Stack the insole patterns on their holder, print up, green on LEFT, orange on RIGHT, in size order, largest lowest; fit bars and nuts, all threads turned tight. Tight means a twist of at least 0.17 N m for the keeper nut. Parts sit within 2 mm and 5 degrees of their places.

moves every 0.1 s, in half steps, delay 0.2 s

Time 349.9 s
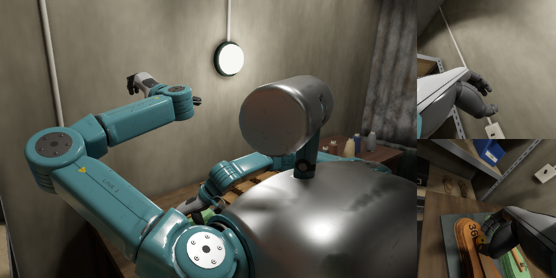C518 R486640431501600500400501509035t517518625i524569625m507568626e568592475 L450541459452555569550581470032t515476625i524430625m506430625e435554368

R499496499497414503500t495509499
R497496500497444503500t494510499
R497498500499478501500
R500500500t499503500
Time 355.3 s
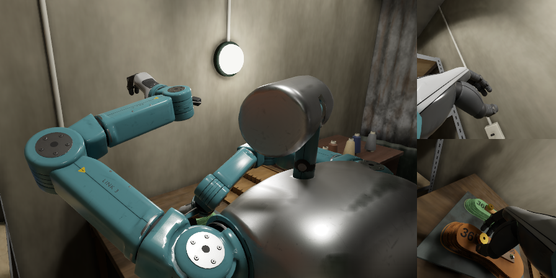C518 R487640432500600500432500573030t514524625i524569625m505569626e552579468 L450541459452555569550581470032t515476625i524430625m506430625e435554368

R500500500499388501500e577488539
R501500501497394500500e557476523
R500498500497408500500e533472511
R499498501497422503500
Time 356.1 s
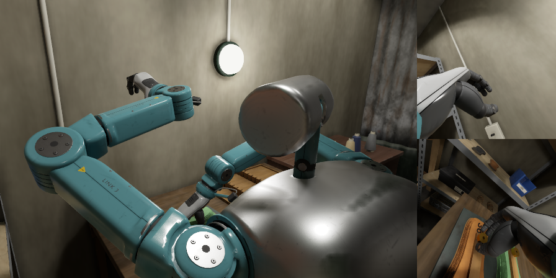C518 R487640432500600500415500448028t515525625i524569626m506569625e570576477 L450541459452555569550581470032t515476625i524430625m506430625e436554368

R500502500500418500500
R500502500500402500500
R500500500500390500500
R499502499500386500500
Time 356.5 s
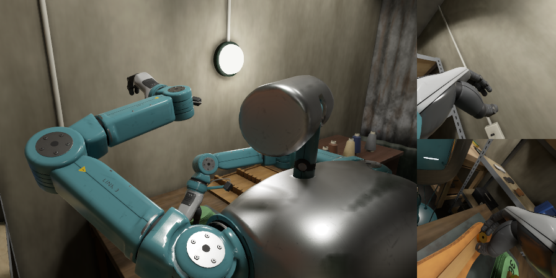C518 R487640432500600500460500408028t515525625i524569626m506569625e562591473 L450541459452555569550581470032t515476625i524430625m506430625e436554368

R499500499500406500500
R500498500501450501500
R501500501
hold
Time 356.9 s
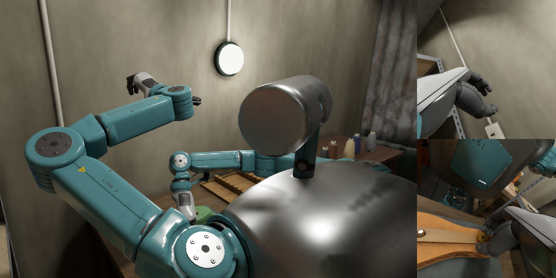C518 R487640431500600499522499403028t515525625i524569626m506569625e547593463 L450541459452555569550581470032t515476625i524430625m506430625e436554368

hold
hold
R499500499500494500500t500503500i500497500m500498500
R499500499500490500500t500506500i500495500m500495500
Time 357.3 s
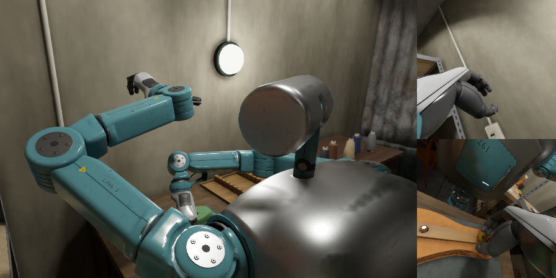C518 R487640432500600500523500403028t515525625i524569626m506569625e547592463 L450541459452555569550581470032t515476625i524430625m506430625e436554368

R499500499500498500500i500494500m500495500
R500500500501510499500t500501500i500494500m500495500e507492507
R500500500500520500500t500499500i500499500m500495500
R500500500500532500500m500495500
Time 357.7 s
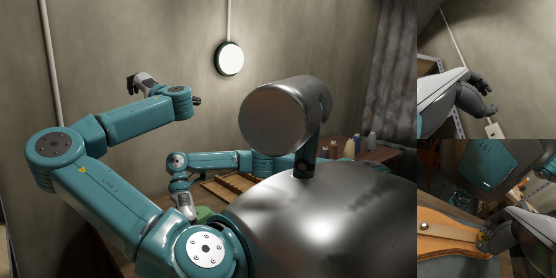C518 R487640431500600500523500403020t515528625i524564626m506563625e547592463 L450541459452555569550581470032t515476625i524430625m506430625e436554368

R500500500500556500500m500495500
R500500500500576500500m500495500
R501500501500586500500t501509498i500495499m500497499e569492545
R501500501500588500500t502523493i499489497m499492495
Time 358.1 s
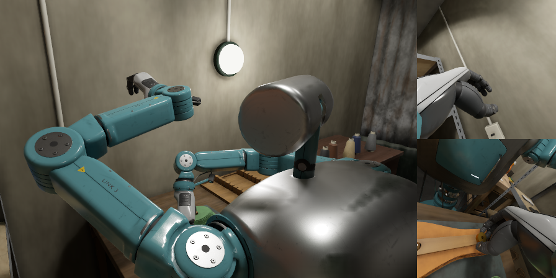C518 R487640431500600500485500401019t515527625i524563626m506559626e556592469 L450541459452555569550581470032t515476625i524430625m506430625e435554368

R501500501500590500500t505534486i498484494m499486491
R501498499499584501500t507535485i497483493m499485491e548466524
R501498496496552502500t511533486i496482493m499486493
R502498494497518500500t515528488i495481492m499486493
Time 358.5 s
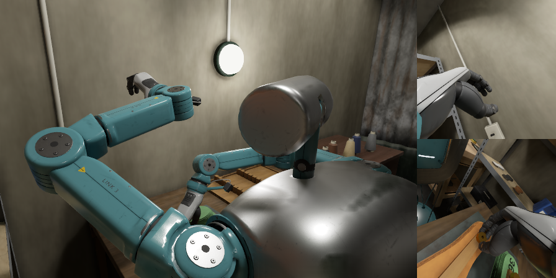C518 R487640432500600501429501429008t507535622i525561625m506556624e568587476 L450541459452555569550581470032t515476625i524430625m506430625e435554368

Ri495481492m499490495
Rt517525489i496479492m499492496
R508498491t513520493i498484494m499494497
Rt505507498i499495498m501498499
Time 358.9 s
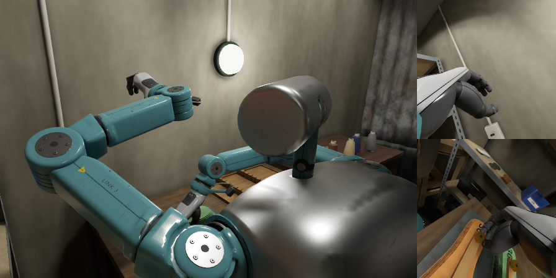C518 R486640432499600500423500436001t506538621i524560625m505549621e569586477 L450541459452555569550581470032t515476625i524430625m506430625e435554368

Rt500500499i498501500m501501500
Rt500499500i499502500m501502500
Rt501499500i499502500m501503500
Rt501498500i499502500m501503500
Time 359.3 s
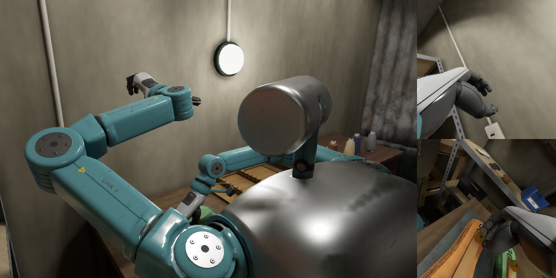C518 R486640432499600500423499436004t505537621i524562626m506551622e569586477 L450541459452555569550581470032t515476625i524430625m506430625e436554368

Rt503494501i500505500m501509501
Rt507489502i500508500m501517503
Rt510488503i500505500m501520504
Rt511490502i500501500m500514503
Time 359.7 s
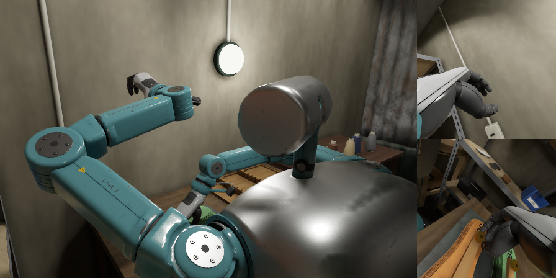C518 R487640432500600500424499436018t507530622i524567626m507559622e570586477 L450541459452555569550581470032t515476625i524430625m506430625e436554368

R500502500500500500500t507496501m499503501
Rt501501500m499497500
Rt498503500
Rt498503500m500498500
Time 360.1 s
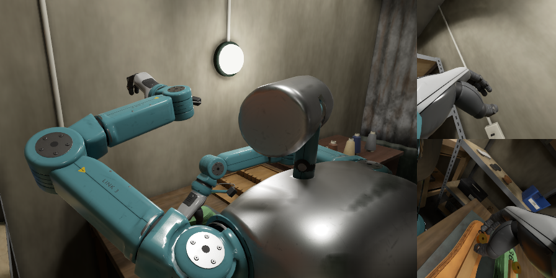C518 R487640431500600500424500435032t517522624i524569626m506570625e570586477 L450541459452555569550581470032t515476625i524430625m506430625e436554368

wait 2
R500500503
R502500504t500503500i500497500m500498500
R503500503t500505500i500494500m500496500
Rm500496500
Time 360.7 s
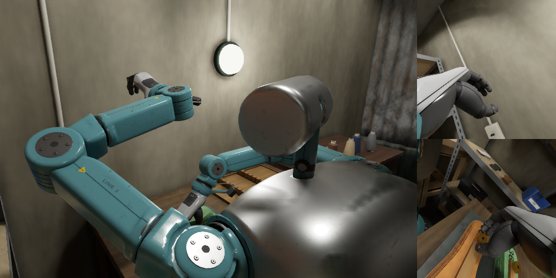C518 R487640432500600500424500435028t516525624i524568626m506568625e570586477 L450541459452555569550581470032t515476625i524430625m506430625e436554368

Rt500505500i500494500m500496500
Rt499500500i500499500m500496500
Rm500495500
Rm500495500
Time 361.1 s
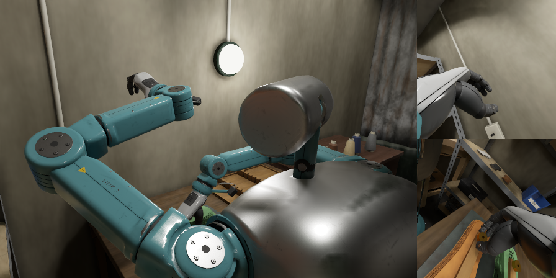C518 R487640432500600500424500435019t515529625i524563626m506563625e570586477 L450541459452555569550581470032t515476625i524430625m506430625e436554368

Rt501508498i499495499m500498499
Rt502522493i498488496m500493496
Rt504533487i497483494m499487493
Rt504532487
R500500500500502500500t503524491i498487495m499491495
R500500500500504500500m500491496
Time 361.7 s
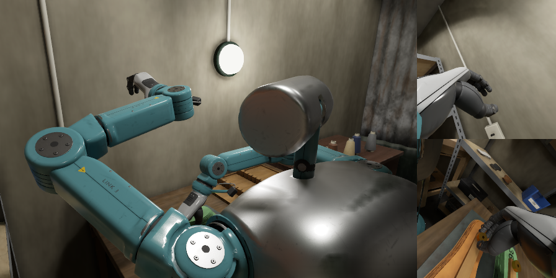C518 R487640432500600500424500435015t514531624i523562626m506560625e570586477 L450541459452555569550581470032t515476625i524430625m506430625e436554368

R500500500500506500500
R500500500500506500500
R499500499500506500500
R499500499500510500500
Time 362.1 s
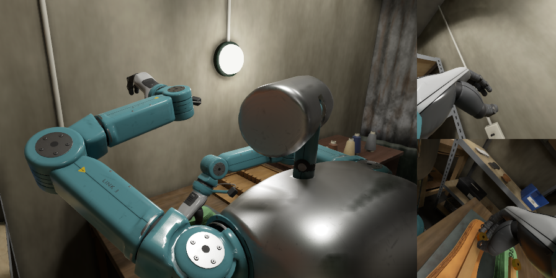C518 R487640432500600499421500438015t514531624i524562625m506560625e571586477 L450541459452555569550581470032t515476625i524430625m506430625e436554368

R500500500501522499500
R500500500501534499500t506527490i498485495m500489495
R500500500500544500500t506524492i498487496m500490496e504474501
R500500500500548500500t507525491m499489495
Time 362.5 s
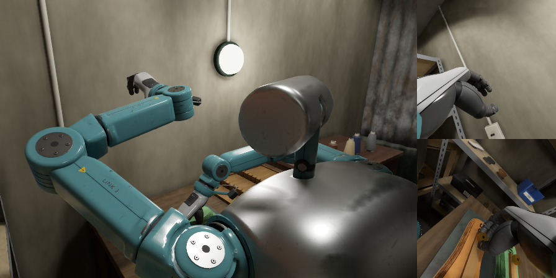C518 R488640432501600500413501451015t512531624i524561625m506561625e571584477 L450541459452555569550581470032t515476625i524430625m506430625e436554368

R500500500500534500500t509529489i497486495m499487494
Rt510532487i496484494m499485493
Rt511533485i496484493m499484492
hold
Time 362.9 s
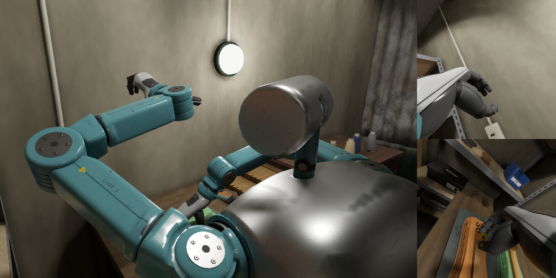C518 R488640432500600500404500472014t511531624i525560625m507561625e571581477 L450541459452555569550581470032t515476625i524430625m506430625e436554368

R500500500500506500500
R500500500500532500500
R500500500500554500500
R499500499500542500500
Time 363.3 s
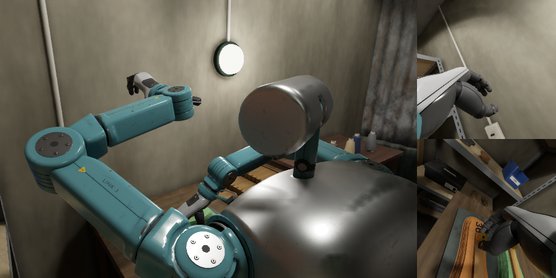C518 R488640432500600500402500481014t512532624i524561625m507561625e571581477 L450541459452555569550581470032t515476625i524430625m506430625e436554368

R497500500500518500500t512533485i497483493
hold
hold
R499500499500532500500
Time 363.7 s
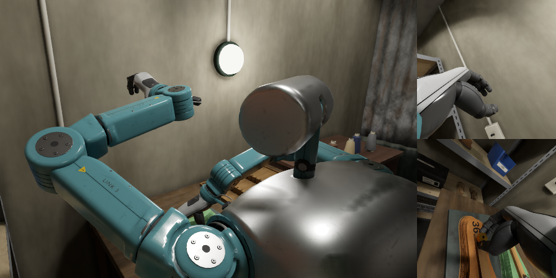C518 R488640432500600500400500500014t512531624i525560625m507561625e570582477 L450541459452555569550581470032t515476625i524430625m506430625e436554368

R499500499500558500500
R498498496500544500500t512533485i495482493m499488494
hold
hold
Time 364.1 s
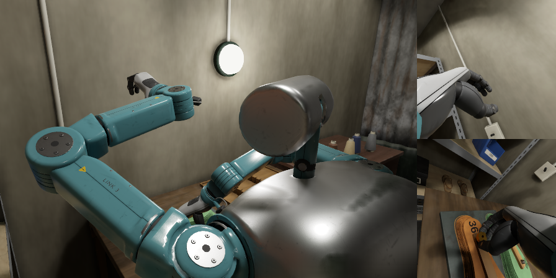C518 R488640432500600500403500526012t512532624i526561625m506558624e566584475 L450541459452555569550581470032t515476625i524430625m506430625e436554368

hold
R497500497500532500500t514533485i495480492e475496489
R497500497500558500500
R497498497500544500500
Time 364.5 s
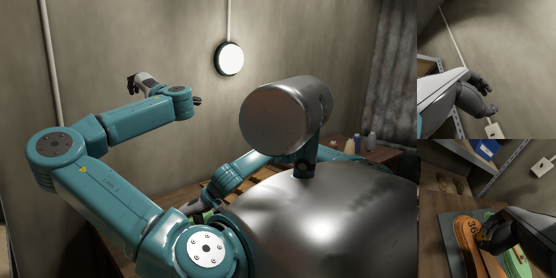C518 R488640432500600500406500535012t512532624i524562625m506557624e564583475 L450541459452555569550581470032t515476625i524430625m506430625e436554368

R496498496
hold
Rt514534484m500491495
Rt511526490i498484494m500493496
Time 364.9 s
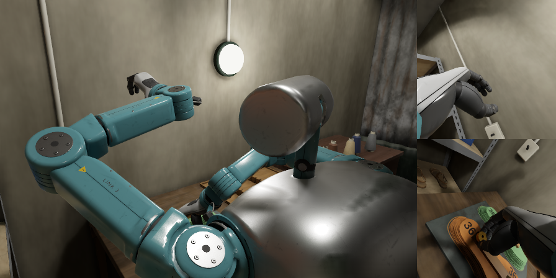C518 R488640432500600500415500552013t513532624i523562626m505557624e560584472 L450541459452555569550581470032t515476625i524430625m506430625e436554368

R497498497t504509498i500494499m500498499
R499498499t500499500i500501500m500501500
Rt500499500m500501500
R499500499t500499500i499502500m500502500
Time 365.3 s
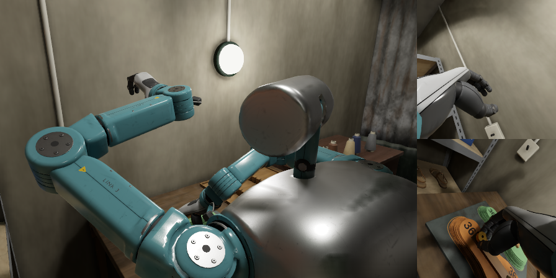C518 R488640432500600500415500552015t513530624i523563626m505558624e560584473 L450541459452555569550581470032t515476625i524430625m506430625e436554368

Rt501499500i499502500m500502500
Rt501496499i500505499m500507500
Rt502490500i501509500m500514501
Rt503491500i501507500m501513501
Rt502495500m501507501
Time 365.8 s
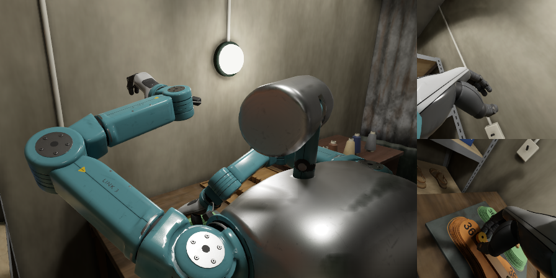C518 R488640432500600500415500552024t513526624i522568625m505563624e560584472 L450541459452555569550581470032t515476625i524430625m506430625e436554368

Rt501500500
R500498500
R500482500
R499464501
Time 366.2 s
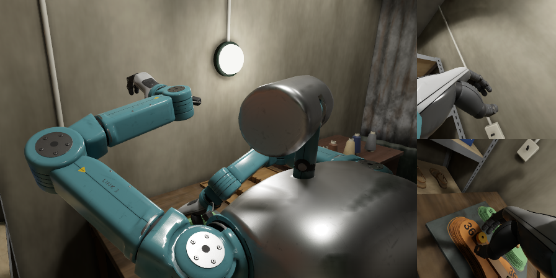C518 R488640432500600500415500552038t515520624i523573626m506573625e560584472 L450541459452555569550581470032t515476625i524430625m506430625e436554368

R493458507500492500500
R485464516500482500500
R471480530500460500500
R456496544500440500500e532496515
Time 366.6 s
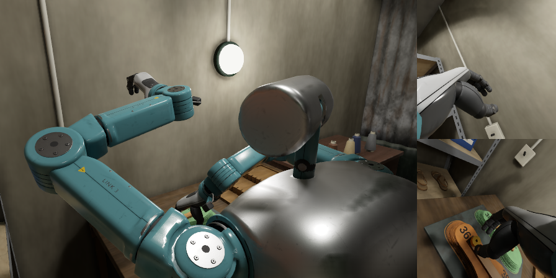C518 R486633434500600500412500547038t515521624i523573626m506573625e561580473 L450541459452555569550581470032t515476625i524430625m506430625e436554368

R448504553500432500500
R447504554500430500500e506500502
R447504554499432501500e494508498
R448502553499434501500
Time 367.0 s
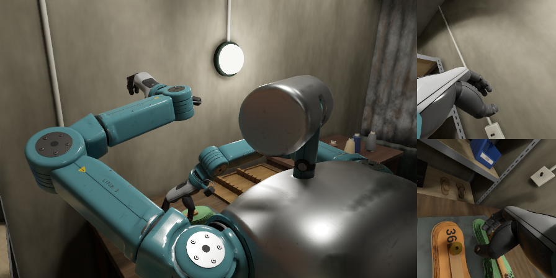C518 R476633444502600500400502502038t515521624i523573626m506573625e566579475 L450541459452555569550581470032t515476625i524430625m506430625e436554368

R456502547500440503500
R467502532500454503500
R480502520500472503500
R491502508501488501500
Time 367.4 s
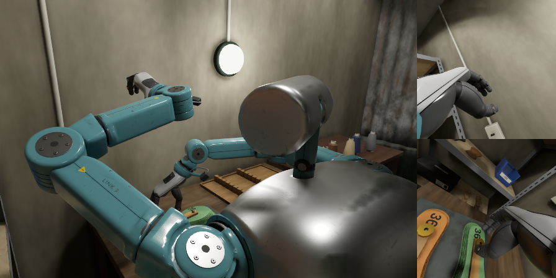C518 R467633453501600500408500461038t515521624i523573626m506573625e559585472 L450541459452555569550581470032t515476625i524430625m506430625e436554368

R497500503
hold
R500500500500500500500
hold
hold
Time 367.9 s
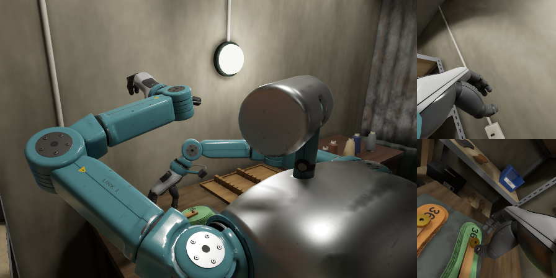C518 R466633455500600500410500456038t515521624i523573626m506573625e557586471 L450541459452555569550581470032t515476625i524430625m506430625e436554368

R506508502i500498499
R510516504t500507499i500495499m500497499
R509524502t500502500i501497500m500498500
R504526501t500507499i500497500m500496499
R500524500t501518496i499492498m500491498
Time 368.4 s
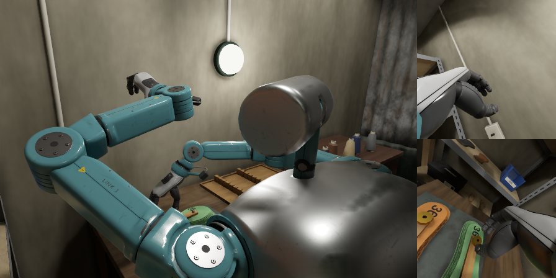C518 R467636455500600500410500456031t515524624i524570625m506571625e559588472 L450541459452555569550581470032t515476625i524430625m506430625e436554368

R500518500t500502500i500499500m500499500
R500512500t500494502i501503501
R499510499t500492502i501501501m500500502
Rt500497501i500496500m500497501
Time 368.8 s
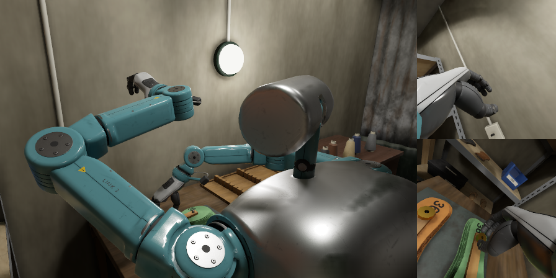C518 R467640455500600500410500456024t515528624i524567625m506568624e559590472 L450541459452555569550581470032t515476625i524430625m506430625e436554368

R500502500m500496500
Ri500495500m500495500
Ri500496500m500495500
Ri500501500m500495500
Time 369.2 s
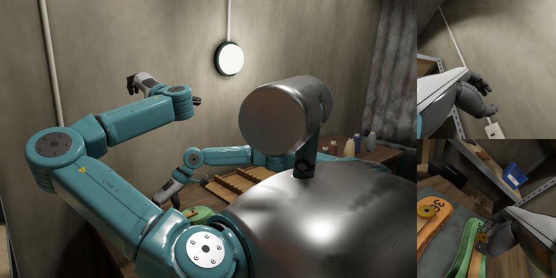C518 R467640455500600500410500456024t515525625i524564625m506564625e559590472 L450541459452555569550581470032t515476625i524430625m506430625e436554368

Rt500506499i499497499m500497499
Rt501520495i499491497m500492496
Rt503530489i498485495m499487493
Rt503529489i498485495m499486493
Rt503520493i498489496m499490495
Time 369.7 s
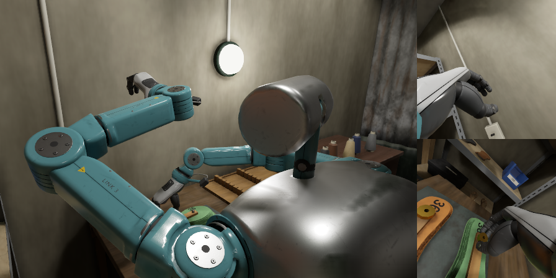C518 R467641455500600500410500456016t515530624i524562625m507561625e559590472 L450541459452555569550581470032t515476625i524430625m506430625e436554368

Ri497488496
R500498500500504500500
hold
R500498500500506500500
R500498500500508500500t503522492
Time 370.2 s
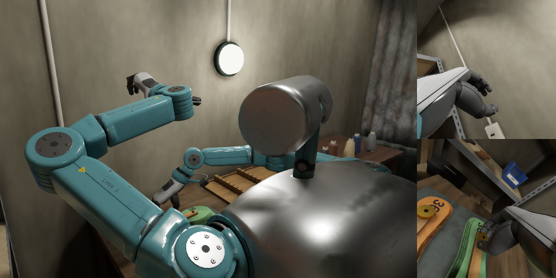C518 R467641455500600500409500458016t515531624i523562625m506561625e559590472 L450541459452555569550581470032t515476625i524430625m506430625e436554368

R500498500500510500500t504525490i498486495m500488495e504486504
R500500500500520500500t505528488i498484494m500486494
R500498500500534500500t505530487i498483493m499485493
R500498500500550500500
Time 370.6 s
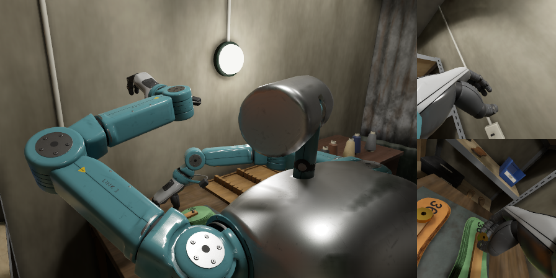C518 R467641455500600500406500466015t514531624i524561625m507561625e560588473 L450541459452555569550581470032t515476625i524430625m506430625e436554368

R500498500500560500500t508529487
R501498501500566500500
R500498497500562500500
R500498497500540500500t512527488i495483493m500489494
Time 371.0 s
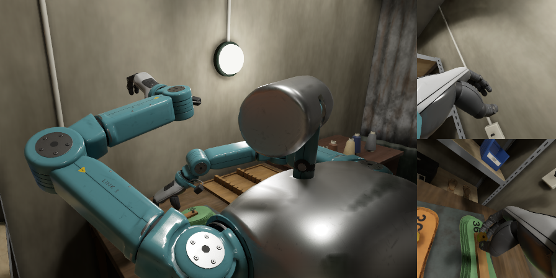C518 R467641455500600500400500506011t509533622i526561625m505558624e561583473 L450541459452555569550581470032t515476625i524430625m506430625e436554368

R499498499500516500500
Rt517526489i494483493
hold
hold
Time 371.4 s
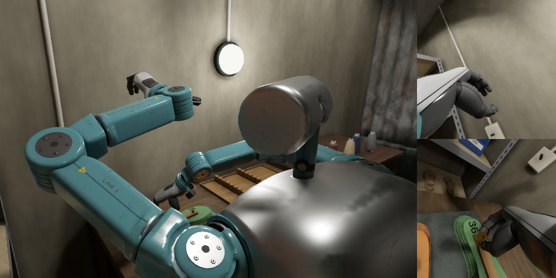C518 R467641455499600500403499523010t507534622i525561625m505558624e560582473 L450541459452555569550581470032t515476625i524430625m506430625e436554368

Rt516528488i497477491m501495500
Rt508514495i499487496m500500501
Rt499499500i501499500m500503501
R498500487t500498500i500500499m500504500
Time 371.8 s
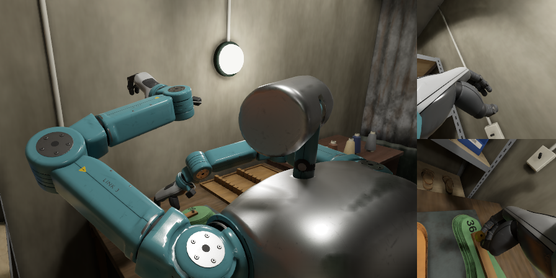C518 R467640457500600501403499524003t510537622i522562625m505548620e560582473 L450541459452555569550581470032t515476625i524430625m506430625e436554368

Rt500498500i500501500m500505501
Rt501498500i500502500m500505502
Rt501498500i500502500m500506502
Rt504491501i500507499m500516504
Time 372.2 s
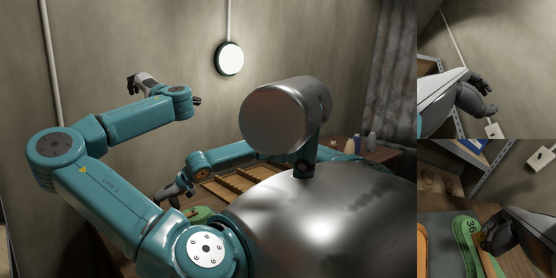C518 R467640456499600501403499524009t508533622i523565625m505550619e560581473 L450541459452555569550581470032t515476625i524430625m506430625e436554368

Rt507489502i500506500m501521506
Rt507490502i501503500m501524507
Rt504497501m501510503
Rm501500501
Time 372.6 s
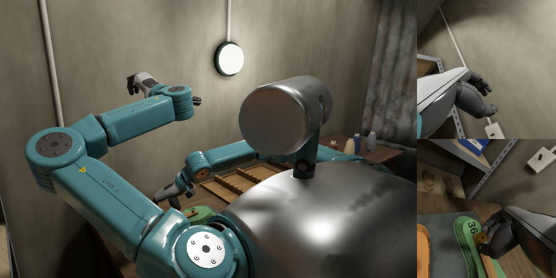C518 R467640455500600500403500524032t514523624i523570625m506571625e560582472 L450541459452555569550581470032t515476625i524430625m506430625e435554368

Rt500502500m500496499
hold
Rm500498500
hold
hold
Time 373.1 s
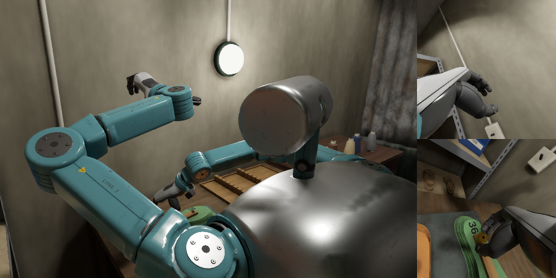C518 R467640455500600500403500524031t515524624i524570625m506570625e560582472 L450541459452555569550581470032t515476625i524430625m506430625e436554368

hold
R501500499t500503500i500496500m500495500
hold
Rt500503500i500496500m500495500
Rt500503500i500496500m500495500
R499500499500502500500i500496500m500495500
R499500499500504500500t500503500i500496500m500495499
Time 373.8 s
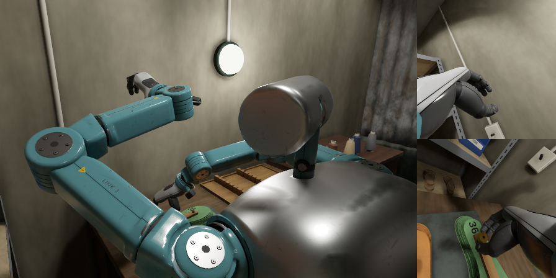C518 R467640455500600500403500524023t516527624i524566625m506564625e560582473 L450541459452555569550581470032t515476625i524430625m506430625e436554368

R501500499500506500500t500503500i500495500m500500499
R501500499500506500500t500504499i499498499m500497498
R501500499500506500500t501514496i498493498m500491497
R500500500500508500500t502523492i498489496m499486495
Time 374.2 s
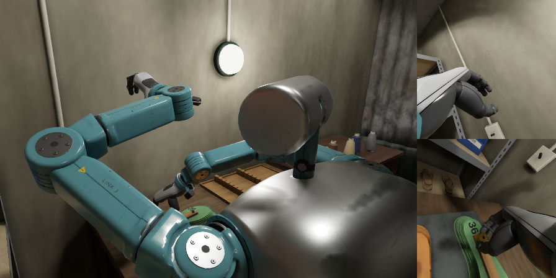C518 R467640455500600500404500527019t515529624i524563626m506563625e559582472 L450541459452555569550581470032t515476625i524430625m506430625e436554368

R500500500500518500500t502517495i499491497m499489496
R501500499500526500500
R500500500500532500500t504518494i498491497e487492491
R500500500500532500500t505520493m500489495
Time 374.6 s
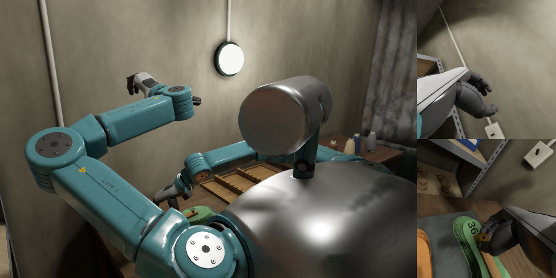C518 R467640455500600500407500536016t514530624i524561625m506561625e558582472 L450541459452555569550581470032t515476625i524430625m506430625e436554368

R500500500500522500500t506523492i498490496m500488494
Rt507525491i498489496m499486494
Rm499486493
Rt509525490
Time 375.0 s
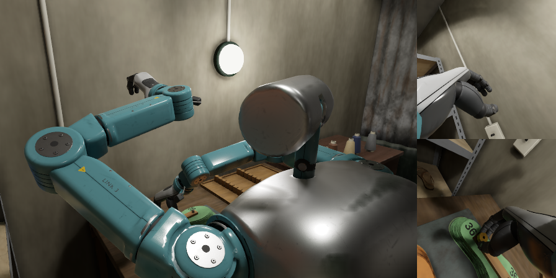C518 R467640455499600500415500552015t512531623i524561625m507561625e556581470 L450541459452555569550581470032t515476625i524430625m506430625e436554368

R500500500501504499500
R501500499501520499500
R500500500500534500500
R500500500500528500500
